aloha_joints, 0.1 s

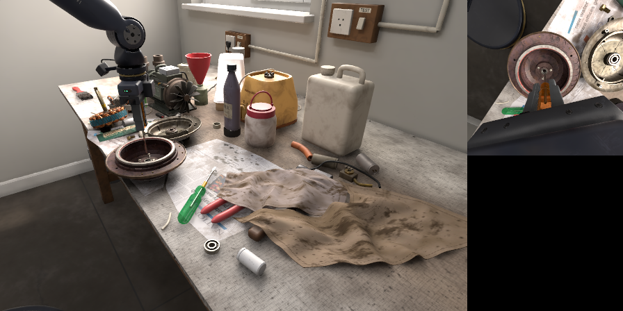R joints -4 53 77 0 50 39, 573 34 143, 0 0 -100, 58 82 0, 19. Torso joints 570. Base. Camera 348 -702 461, 50 71 -49, 82 -58 0
[-0.065, 0.932, 1.339, -0.002, 0.868, 0.680, 0.17, 0.570, 0.000, 0.000, 0.000]

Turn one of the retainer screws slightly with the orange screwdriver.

[-0.070, 0.936, 1.332, -0.001, 0.872, 0.190, 0.00, 0.570, 0.000, 0.000, 0.000]
